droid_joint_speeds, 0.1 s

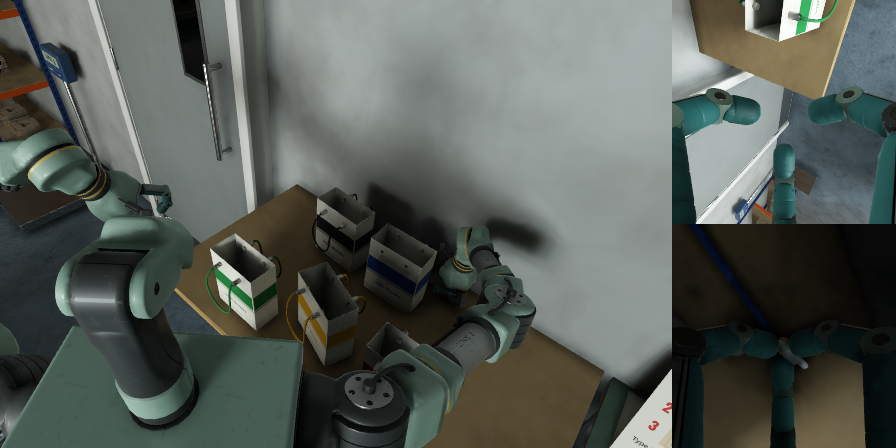R joints 68 49 -83 51 -117 78 -103, 585 -492 866, 12 1 -99, -14 -99 -3, 11, tips 0 -13 131, 12 6 132, -12 5 131. L joints 123 59 -98 133 -111 86 -128, 438 198 1217, 45 -24 -86, -89 -6 -44, 40, tips 0 28 133, 24 -14 133, -24 -14 132. Torso joints 453. Base. Camera -170 -163 1801, 73 0 -68, 5 -100 6

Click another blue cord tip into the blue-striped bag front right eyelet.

[0.36, 0.22, -0.10, 0.47, -0.14, 0.33, 0.16, 1.00, 0.000, 0.000, 0.000, 0.000, 0.000, 0.000, 0.000, 0.000, 0.000, 0.00, 0.00, 0.00, 0.01, 0.00, 0.00, 0.00, 0.72, 0.000, 0.000, 0.000, 0.000, 0.000, 0.000, 0.000, 0.000, 0.000, 0.000, 0.000, 0.000, 0.00]
